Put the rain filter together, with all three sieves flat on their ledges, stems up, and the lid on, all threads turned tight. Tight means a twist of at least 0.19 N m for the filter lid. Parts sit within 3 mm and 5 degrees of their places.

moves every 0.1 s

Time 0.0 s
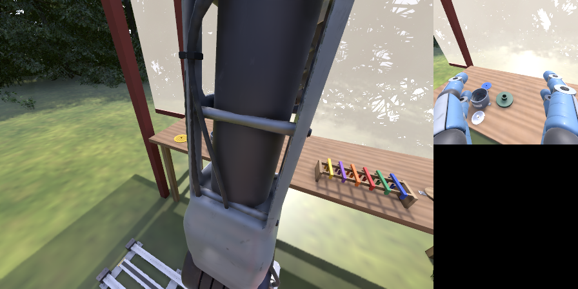C533 R549542411510526596599502489126t518426647i518574647m482574647r482426647e508469284 E437533

hold
B501500497
B503500491
B505500482
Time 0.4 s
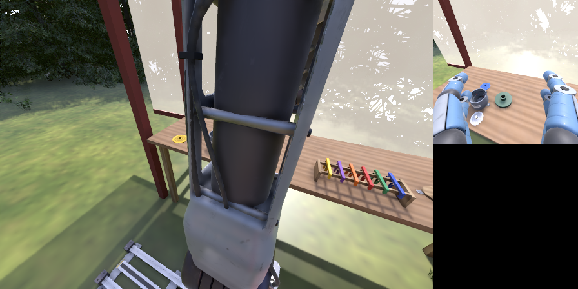C533 R548544411509526596600502491126t518426647i518574647m482574647r482426647e509471284 E437533

B508500472
B511500462
B513501454
B515502447
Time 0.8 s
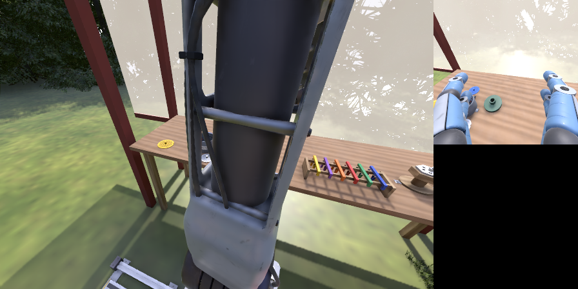C533 R551550411511526596599502488126t518426647i518574647m482574647r482426647e508477283 E437533

B518502440
B521503434
B522505428
B523506424
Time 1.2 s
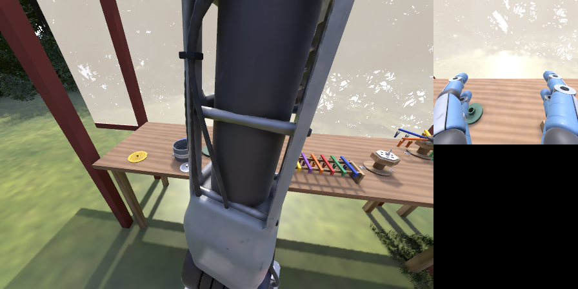C533 R552545414512526596599502487126t518426647i518574647m482574647r482426647e508472286 E437533

B524507421
B524510420
B523512419
B523512418
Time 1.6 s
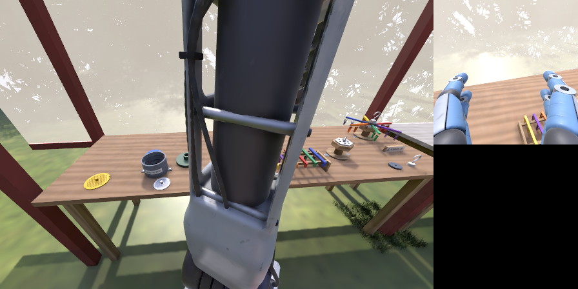C533 R549544412511526596599502488126t518426647i518574647m482574647r482426647e506471284 E437533

B522513419
B520514422
B518515426
B516515431
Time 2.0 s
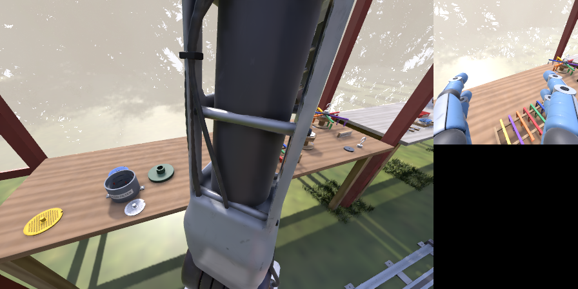C534 R553546410511526596599502488126t518426647i518574647m482574647r482426647e509473282 E437533

B514514437
B511512443
B509511450
B507510457
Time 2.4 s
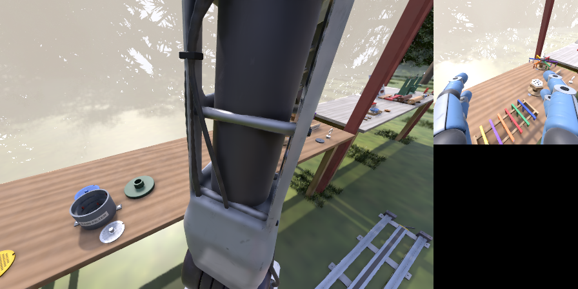C533 R553542415509526596599502490126t518426647i518574647m482574647r482426647e512469287 E437533

B506508466
B504506475
B502504485
hold
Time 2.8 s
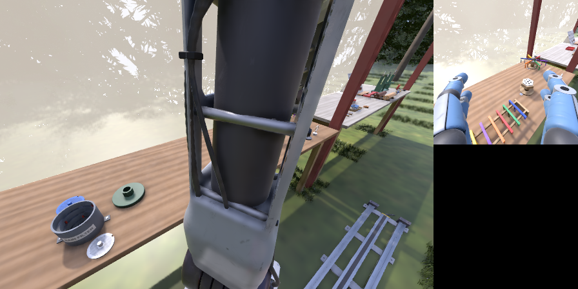C533 R546548414509526596600502490126t518426647i518574647m482574647r482426647e506475287 E437533

hold
hold
hold
hold
E507501
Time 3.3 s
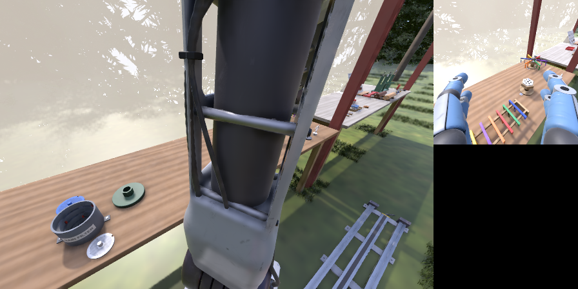C533 R546548414509526596600501490126t518426647i518574647m482574647r482426647e507475287 E437533

E529504
E561509
E594514
E621518
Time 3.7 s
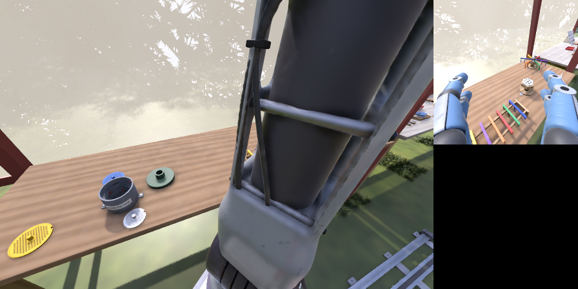C535 R585543398528526592596502470126t518426647i518574647m482574647r482426647e520470281 E452535

E638521
E641521
E631520
E607516
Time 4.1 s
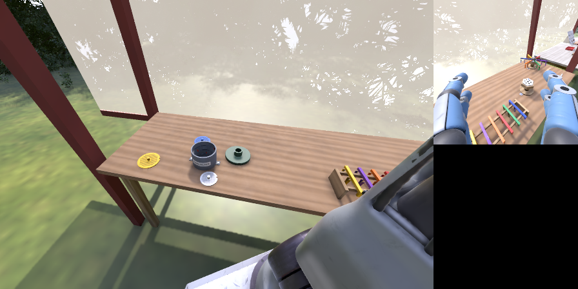C539 R666543326575526561563502422126t518426647i518574647m482574647r482426647e547470265 E486540

E573511
hold
hold
hold
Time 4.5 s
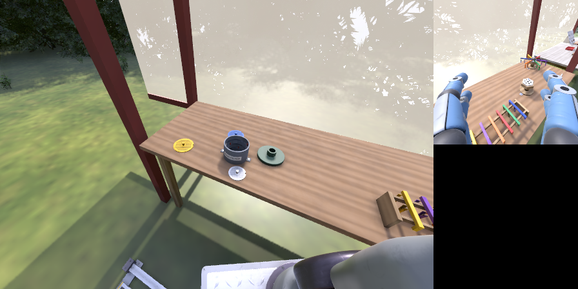C542 R679541281588526540541502409126t518426647i518574647m482574647r482426647e549468251 E497542

hold
hold
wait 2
R500500500480494491500t500503500i500497500m500497500r500503500
R500500500460488482500t500507500i500493500m500493500r500507500
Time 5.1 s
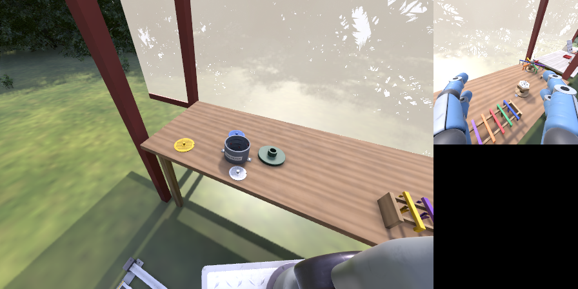C542 R679541280588526540546480413126t518428647i518572647m482572647r482428647e549468251 E497542

R500500500452486478500t500510500i500490500m500490500r500510500
R500500500452486478500t500511500i500490500m500490500r500510500
R500500500452486478500t500509500i500490500m500490500r500510500
R500500500452486478500t500507500i500490500m500490500r500510500
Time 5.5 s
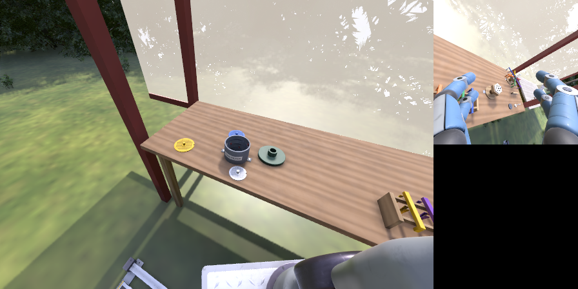C542 R679541280588526540542417462102t518441647i518559647m482559647r482441647e549468251 E497542

R500500500451486478500t500505500i500489500m500489500r500511500
R500501503454487480500t500505500i500489500m500489500r500511500
R497504516469489488500t500506500i500489500m500489500r500511500
R494507532484491497500t500507500i500489500m500489500r500511500
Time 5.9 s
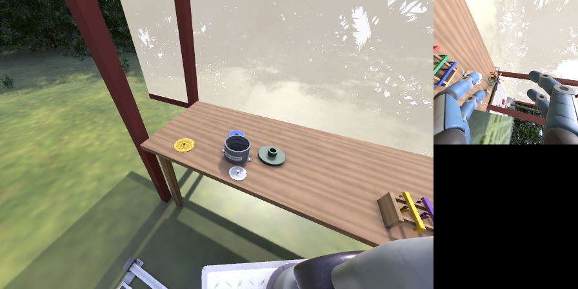C542 R678542285587528541522404519082t518448647i518546647m482546647r482454647e549468251 E497542

R491510543489491501500t500508500i500489500m500489500r500511500
R488512550490489502500t500508500i500489500m500489500r500511500
R484513552490489502500t500509500i500488500m500488500r500512500
R481513551489489502500t500509500i500488500m500488500r500512500
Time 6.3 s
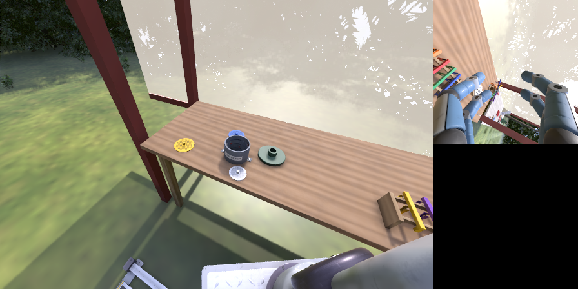C542 R672547306579537549520409537059t518458647i518533647m482533647r482467647e550468253 E497542

R479513550489488502500t500509500i500489500m500489500r500511500
R477513549489488501500t500509500i500494500m500494500r500506500
R473512547490488501500t500510500i500496500m500496500r500504500
R471512546490487501500t500511500
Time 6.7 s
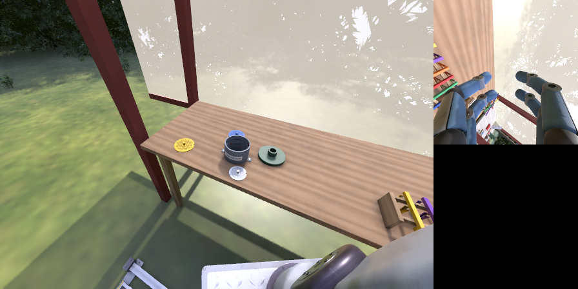C542 R661553327569547555513417554039t518470647i518525647m482525647r482475647e551468255 E497542

R469512545489487500500t500507498i500489497m500489497r500511497
R467513543489487500500t500501500i500499500m500499500r500501500
R464512541490487500500t500501500i500500499m500500499r500500499
R462512540490487500500i500505501m500505501r500495501
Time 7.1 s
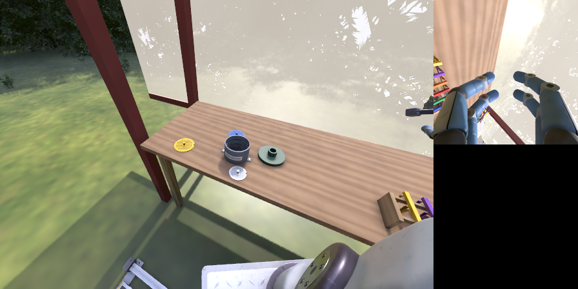C542 R646558345558556559501427568031t518474647i518522646m482522646r482478646e551468258 E497542

R459512538490486500500t500502500
R457512536489486499500
R456512534490486499500
R454512532490486499500
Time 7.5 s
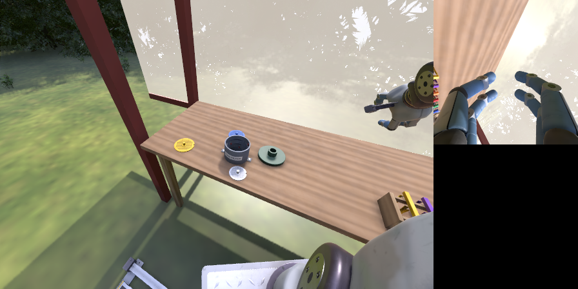C542 R628563360547565560485439578032t518476647i518524647m482524647r482476647e551469261 E497542

R452513529490485498500
R450513527490485498500
R449512524490485499500
R447512521490485499500
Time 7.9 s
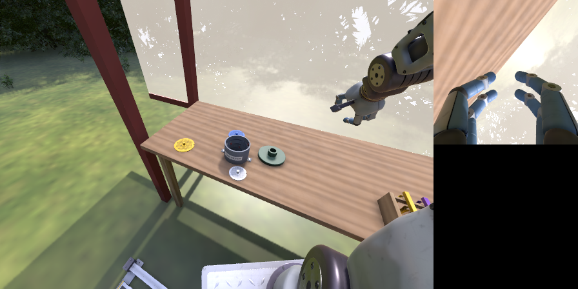C542 R610567369538571559468450581032t518476647i518524647m482524647r482476647e549469264 E497542

R446511519490484498500
R446511516490484497500
R446510513490484497500
R445509510490484498500
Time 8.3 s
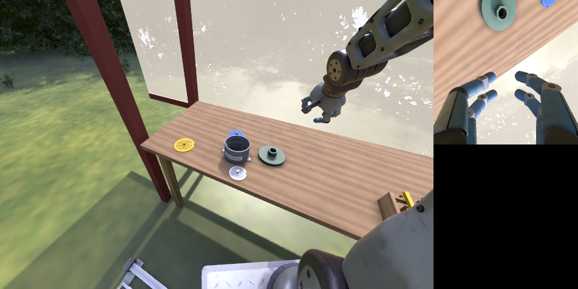C542 R586572376528579555448464578032t518476647i518524647m482524647r482476647e547469267 E497542

R445509507490484498500
R445509504491483497500
R445508502491483497500
R446507499491484497500
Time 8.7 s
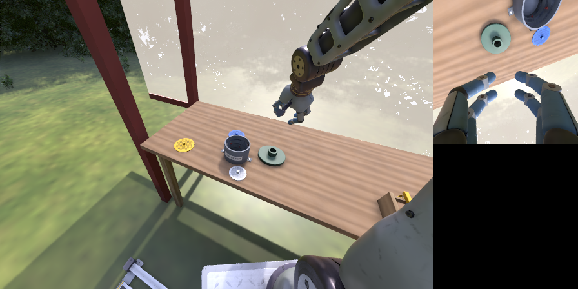C542 R559576378518586548427479565032t518476647i518524647m482524647r482476647e543469269 E497542

R447507496491484497500
R447507493491483497500
R448507490491483497500
R450506488491483497500
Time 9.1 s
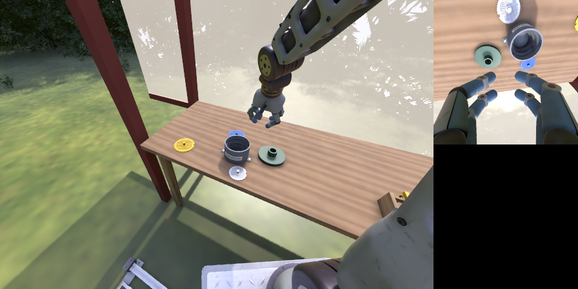C542 R537579374512591540412491547032t518476647i518524647m482524647r482476647e540470271 E497542

R452505486492484496500
R456504486493485497500
R468503488494488498500
R480502492496492499500
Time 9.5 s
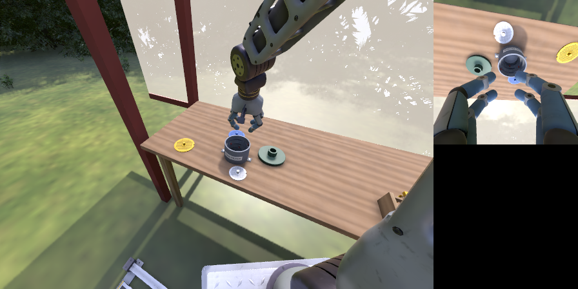C542 R520581368510594533404500529032t518476647i518524647m482524647r482476647e536470272 E497542

R491502496
R497501499499499500500
hold
hold
R501500500
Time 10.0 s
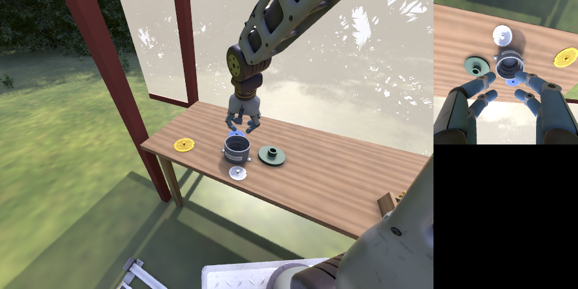C542 R519581368509594532404500527032t518476647i518524647m482524647r482476647e536470272 E497542

R501503500
R500508501e500508501
R500514501e501515501
R500519501e501519500
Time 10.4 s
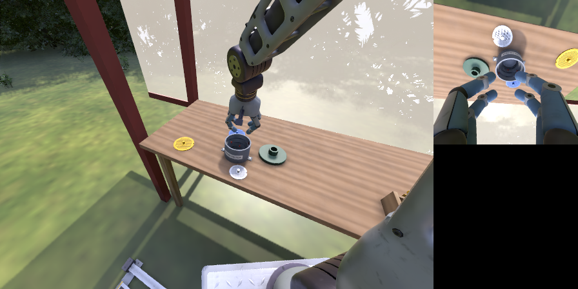C542 R523583366509594532404500527032t518476647i518524647m482524647r482476647e539472271 E497542

R500522500e501520502
R500528501e500521505
R500525500e500520503
R500521500e501520501
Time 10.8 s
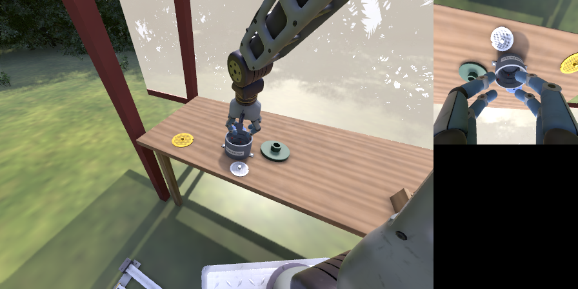C542 R524583363509594532404500527032t518476647i518524647m482524647r482476647e541469269 E497542

R500519500e501520500
R500521500e501520500
R500521499e501520500
R500520499e501520499
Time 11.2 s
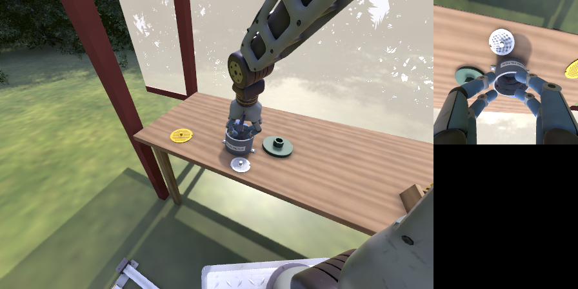C542 R523584361509594532403500526032t518476647i518524647m482524647r482476647e541469267 E497542

R500520499e501520500
R500521500e500520500
R500521500e500520500
R500520500e500520499
